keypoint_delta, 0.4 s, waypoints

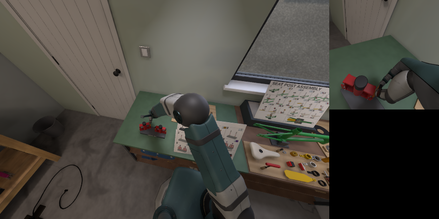R -112 734 458, -21 95 -21, -12 19 97, 2, tips 15 34 124, 16 58 126, 6 45 63. Base. Head 25 52. Camera 858, 0 79 62, 100 0 0

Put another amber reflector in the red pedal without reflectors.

R502498475496508541493500532t501512496i502489496m500500500 B500500500
